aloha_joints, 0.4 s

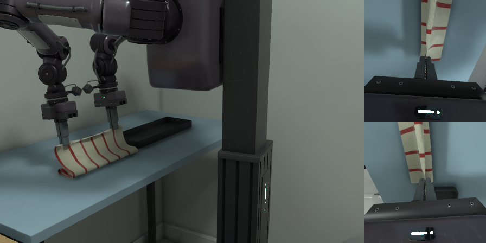R joints 102 29 -121 109 -63 10 87, 393 -113 96, -14 2 -99, 98 -16 -14, 2. L joints 98 25 -116 99 -70 11 63, 429 104 96, -14 3 -99, -98 16 15, 2. Torso joints 761. Base. Camera -403 1057 461, 40 -88 -24, -91 -42 -1
[1.711, 0.429, -2.028, 1.723, -1.227, 0.192, 1.102, 0.02, 1.789, 0.514, -2.120, 1.911, -1.103, 0.174, 1.514, 0.02, 0.761, 0.000, 0.000, 0.000]

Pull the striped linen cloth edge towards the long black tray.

[1.628, 0.211, -2.100, 1.273, -1.222, 0.355, 0.891, 0.00, 1.700, 0.411, -2.167, 1.546, -1.085, 0.328, 1.293, 0.05, 0.759, 0.000, 0.000, 0.000]
